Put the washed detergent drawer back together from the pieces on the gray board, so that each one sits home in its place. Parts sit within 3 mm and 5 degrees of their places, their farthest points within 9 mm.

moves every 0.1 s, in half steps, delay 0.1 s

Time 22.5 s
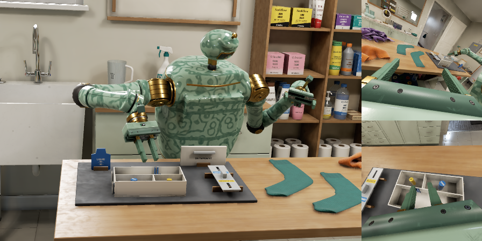C515 R480638642540567437415500447030e415608729 L635621798478507403404480520110e602668877

R420486557502442498500
R420486559502442498500
R418486561502442498500e491518526
R416486562502442500500e496510511
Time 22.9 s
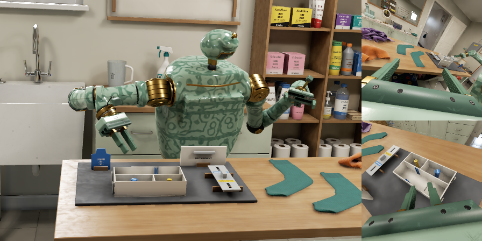C515 R461635655564566461448500415030e407617743 L635621798478507403404480520110e602668877

R415484562502440500500e501498496
R416486560504442499500
R416486560504442497500
R418492559504444497500
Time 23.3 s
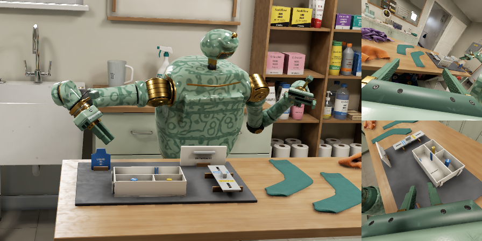C515 R443632668575565490487500401030e408615742 L635621797478507403404480520110e602668877

R423500554502450500500
R448516535502466500500
R475526517502482500500
R491522508
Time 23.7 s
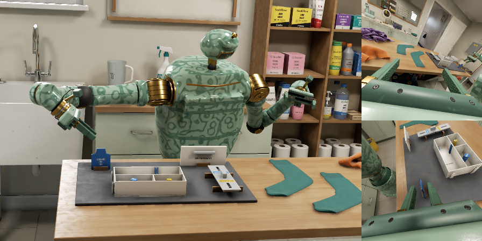C515 R431634676576565509512499401030e409612739 L635621798478507403404480520110e602668877

hold
hold
hold
hold
hold
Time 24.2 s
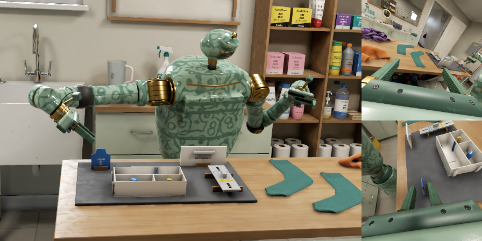C515 R431636677575565511514500401030e409612738 L635621797478507403404480520110e602668877

hold
R513518504500498502500
R525536505498498502500
R530542508
R528538509
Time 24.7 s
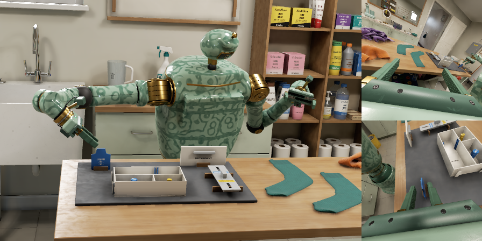C515 R434641677574566511515500401030e409613740 L635621797478508403404480520110e602668877

R524532505
R517524503
R509512502
hold
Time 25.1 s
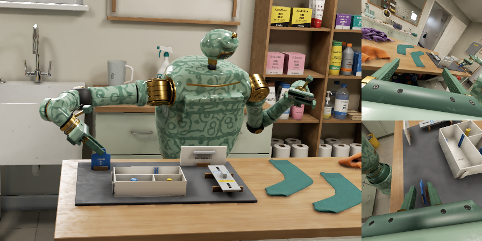C515 R439647678574566511515499401030e408615743 L635621797478508403404480520110e602668877

hold
R500500500498500500470
hold
hold
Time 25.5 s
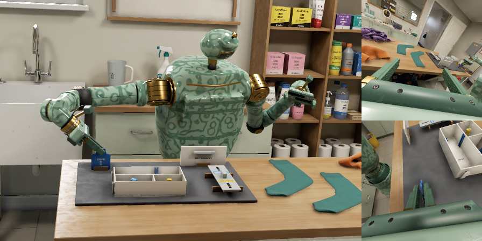C515 R439647678574566510515499401003e407615743 L635621797478507403404480520110e602668877

hold
hold
hold
R500472500
R504446497500502500500
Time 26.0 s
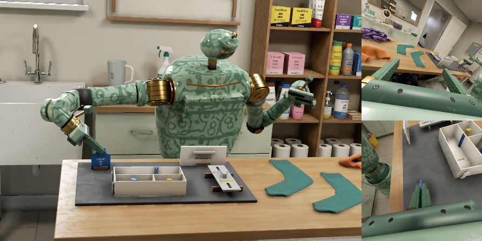C515 R439647678574566510515499401003e407615743 L635621797478507403404480520110e602668877

R520434488500516500500e502504500
R538440476500532500500e500514510
R554460465500548500500e495524517
R565480458500558500500
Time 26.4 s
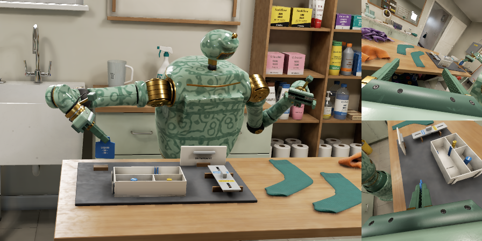C515 R446634673574567495494499400003e407617744 L635621797478507403404480520110e602668877

R569492456500562500500
R568492454500564500500
R568492452498566498500
R564492454498564498500
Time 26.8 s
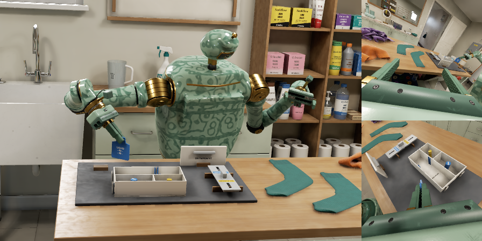C515 R461632663565567464450501413003e406620747 L635621798478508403404480520110e602668877

R564492454498564498500e507494482
R563492457498564500500e511480465
R565492456498564500500e518462449
R563492459498564500500
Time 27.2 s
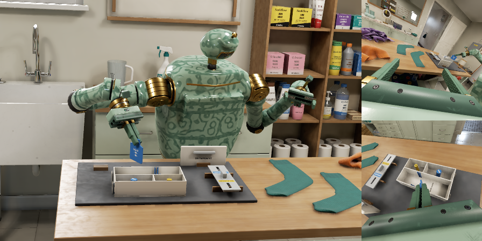C515 R472630655546567441420501440003e407618743 L635621798478508403404480520110e601667877

R560492462498560498500
R554494465498556498500
R544502473500544498500
R529508482500530498500
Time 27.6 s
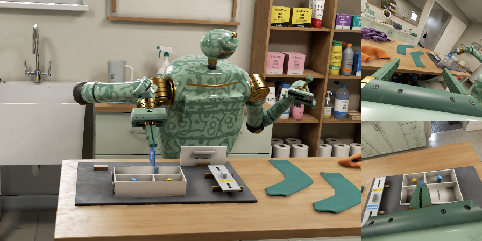C515 R486630647516567428402502480003e418604725 L635621797478508403404480520110e601668877

R513508493498516500500
hold
R500500502500500500500
hold
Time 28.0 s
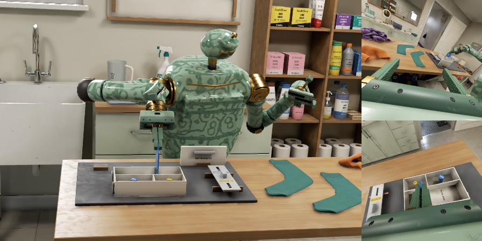C515 R487631646511567426401502487003e420602722 L635621798478507403404480520110e601668877

hold
hold
hold
R502510502
R504520501500498500500
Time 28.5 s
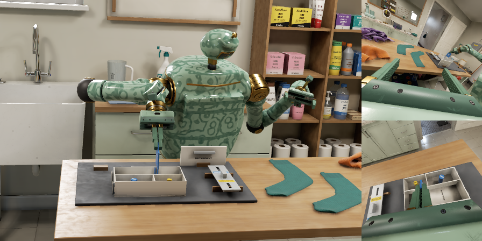C515 R488632646511567427401502487003e420602722 L635621798478507403404480520110e601668877

R502522502
R500520502
R500520500
R500522500502498500500
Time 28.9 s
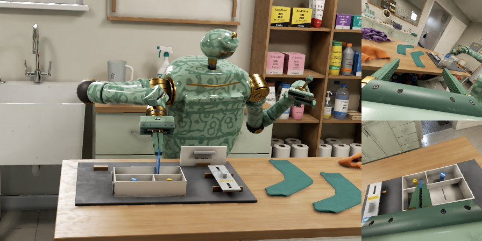C515 R488636646512567426401502486003e420603722 L635621798478507403404480520110e602668877

R500530500
R500534498
R500534500
R500532500
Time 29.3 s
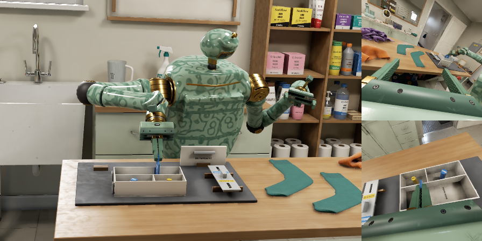C515 R488641646512567427401502485003e420605722 L635621798478507403404480520110e601668877

R500530498
R500528498
R502526498502500500500
R501524496504500499500
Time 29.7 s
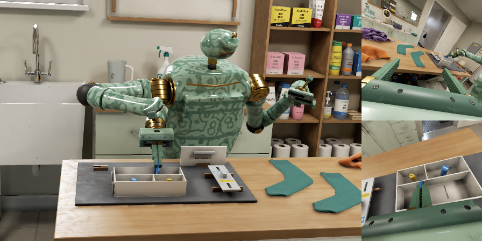C515 R488646646512567427401502485003e420606722 L635621798478507403404480520110e601668877

hold
R499518496
hold
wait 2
R500508498502500500500
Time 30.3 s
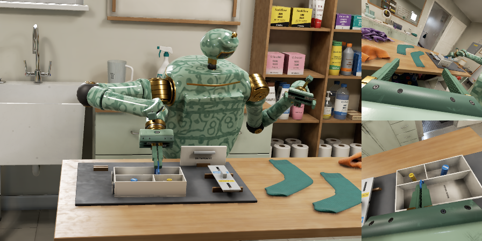C515 R488647646512567427401502485003e420606722 L635621798478507403404480520110e601668877

R498500500500500500523
hold
R500496500
R500496502
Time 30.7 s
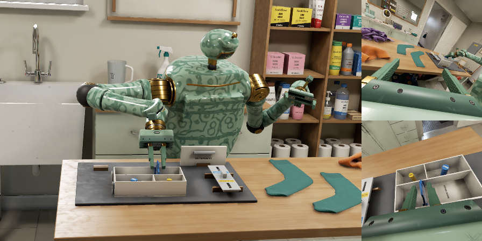C515 R488647645512567427401502485026e420606722 L635621797478508403404480520110e602668877

R500494502
R500474502
R504452501500504500540
R527452505502522500500e536460466 Le500502500
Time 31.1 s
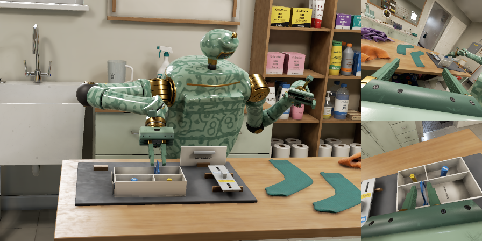C515 R488642646512567427401502486041e420605722 L635621797478507403404480520110e602668877

R553466508504542497500e573438436
R569486511504554497500
R574502512504556497500
R574508514505558497500
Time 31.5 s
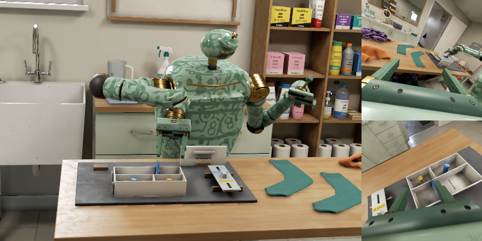C515 R499638647491569429401504516066e433595712 L635621798478507403404480520110e602668877

R575510516505558497500e645452451
R577508517505558497500e652454465
R577506519505558497500
R580506521505560495500
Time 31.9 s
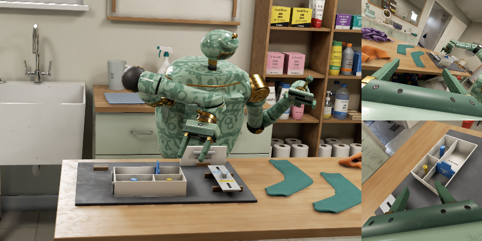C515 R517640651461573444421504561066e471584699 L635621797478508403404480520110e602668877

R578510521505558495500
R580510521505556497500
R580508521505556497500
R578508521504554497500
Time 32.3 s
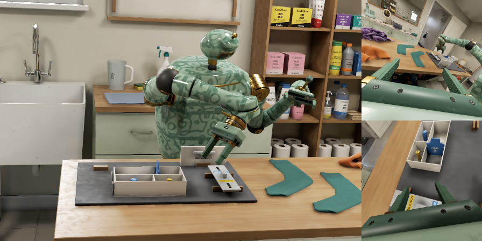C515 R534642655443576469454501589066e501587701 L635621797478508403404480520110e602668877

R571508518504550497500
R558506515504540497500
R543502512501530496500
R524498505499516496500
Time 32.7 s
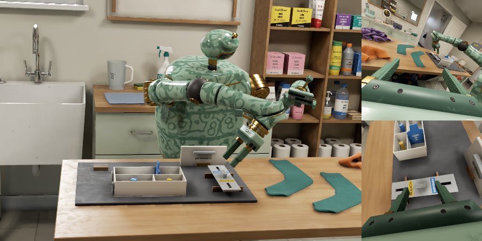C515 R546643658438577489481499598066e521595708 L635621797478508403404480520110e602668877

hold
hold
hold
hold
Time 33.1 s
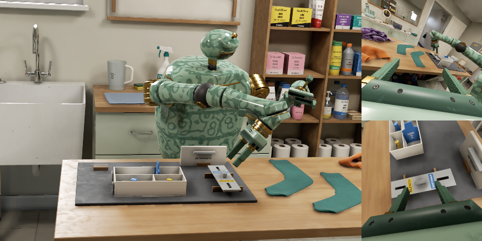C515 R548643658438578491485499599066e528599712 L635621797478508403404480520110e602668877

hold
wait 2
R487514495500500502500
R473530489
R467540486498500502500
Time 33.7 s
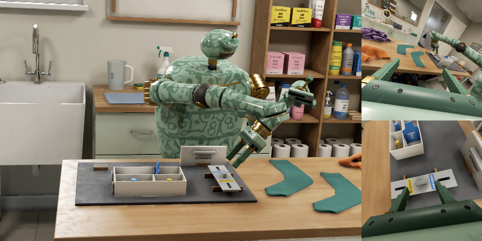C515 R545646657438578491485499599066e525599709 L635621798478507403404480520110e602668877

R469538490
R476532495
R485522497
R492512500500498500500
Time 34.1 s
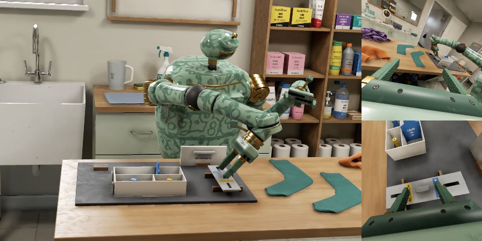C515 R540653655437577490485500599066e520600706 L635621797478507403404480520110e602668877

hold
hold
hold
R500500500500500500460
R498500500500500500460
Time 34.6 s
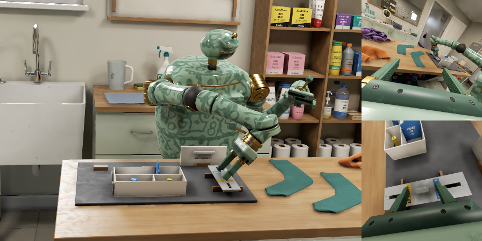C515 R540654655437577490484500599066e518601705 L635621797478507403404480520110e602668877

R498500500500500500460
R500498500500500500490
R500498500500500500490
R500498502500500500490
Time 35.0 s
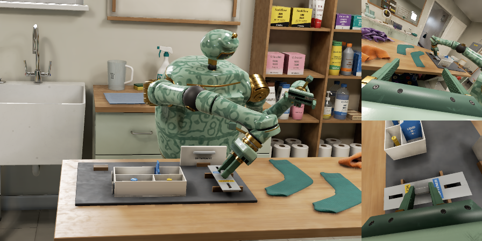C515 R540654655437577490484500599035e518601705 L635621797478507403404480520110e602668877

hold
hold
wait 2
R498472500
R496444499
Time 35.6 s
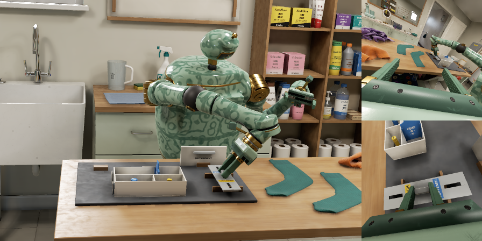C515 R540654655437577490484500599035e518601705 L635621797478508403404480520110e602668877

R489424496500492500500
R475422489500482500500
R448436476500466500500
R427456464500448500500
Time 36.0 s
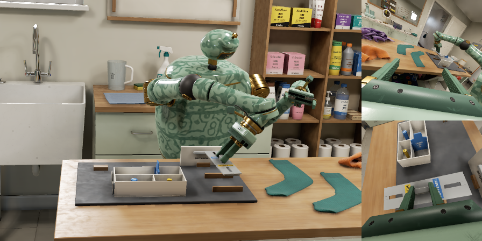C515 R534637653439577481470500596035e509587704 L635621798478507403404480520110e602668877

R418478457500440500500
R418490457500438500500
R420494459502438500500e357502490
R419494461500438500500e355512500
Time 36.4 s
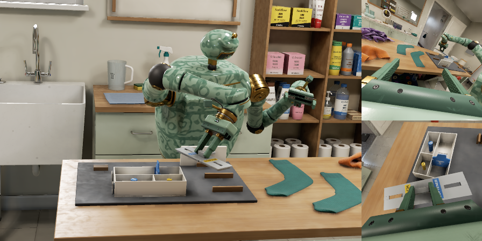C515 R519635645452577459436501577035e487582700 L635621797478507403404480520110e602668877

R419494461500438500500
R421494463500438500500
R421494463500438500500
R424496464500438500500
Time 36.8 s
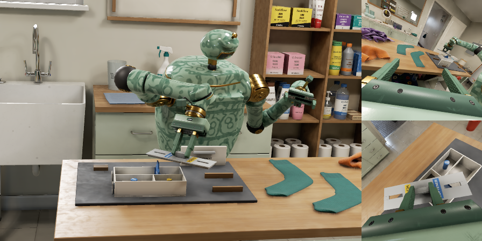C515 R501633636479577440406502535035e450588704 L635621798478507403404480520110e602668877

R422496465500438500500
R426500468500442500500
R442518475500454500500
R460536484500466500500
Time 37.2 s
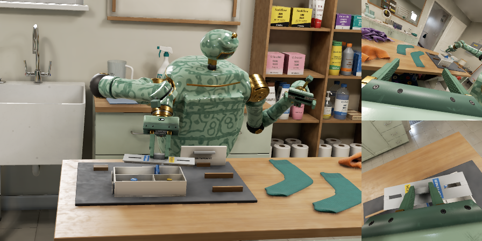C515 R486634629506577436400503494035e431597713 L635621798478507403404480520110e602668877

R480544492500482500500
R491540498500494500500
R500524500
R500508502
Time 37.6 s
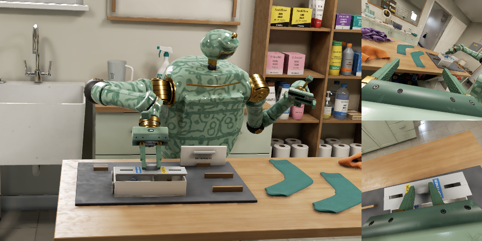C515 R483642628511577437401502486035e428601714 L635621797478508403404480520110e602668877

hold
hold
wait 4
R498502502506498499500
R499506504514498497500
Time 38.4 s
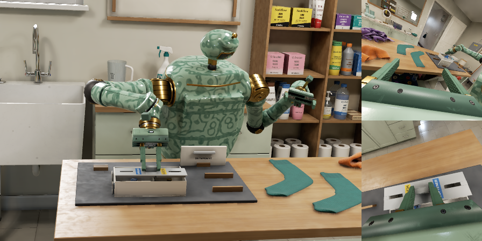C515 R483643628511577437401502486035e428601714 L635621797478507403404480520110e602668877

R499506506516500497500
R499504506514500497500
R499508504
R498512502
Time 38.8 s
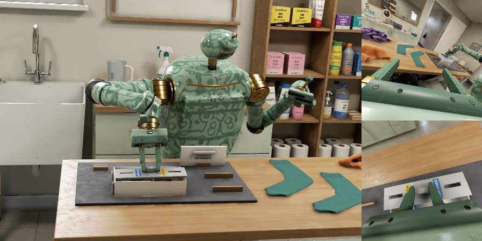C515 R483644629513583445401506486035e430601713 L635621797478507403404480520110e602668877

R498510500
R500504500502500500500
R500506500502500502500
R498508500500500502500e504492497
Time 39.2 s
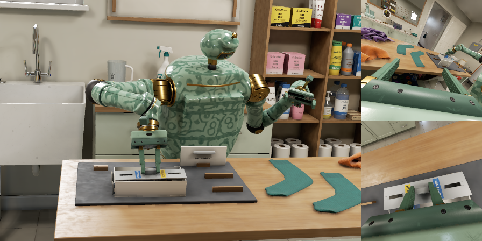C515 R483645629513583446401506486035e430601713 L635621798478507403404480520110e602668877

R498510500501500504500
R498512500
R498510500502500502500
R498510498
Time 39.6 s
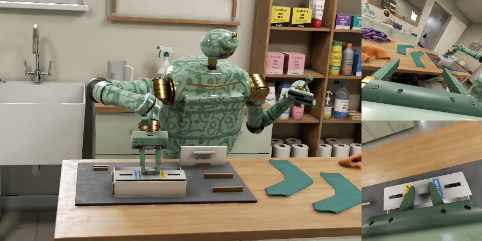C515 R483646629510583445401503486035e430600713 L635621798478507403404480520110e601668877

R501510496500500500500
R503512493496500499500
R502516489492500500500
R500522490489500498500
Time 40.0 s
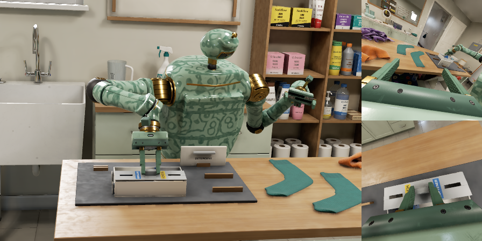C515 R483646629510582443401503486035e430600713 L635621798478507403404480520110e602668877

R500528492489498498500
R501532494489498498500
hold
R501530496
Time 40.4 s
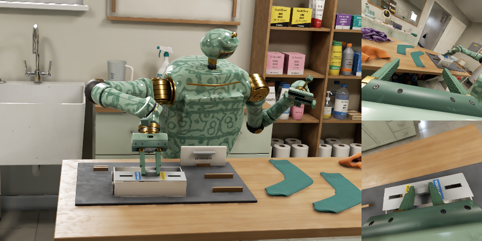C515 R483647628511577437401502486035e428602714 L635621798478507403404480520110e601668877

hold
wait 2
R500518498
R500508500506498501500
R500506500
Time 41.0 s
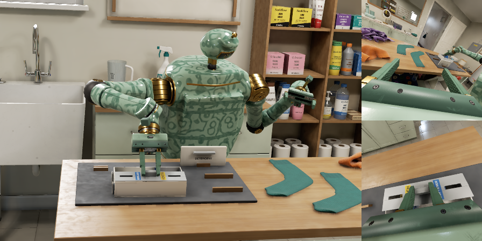C515 R483647628511576436401502485035e428602715 L635621798478507403404480520110e602668877

hold
R502508498500498500500
R502508498496498499500
R501508496494498499500
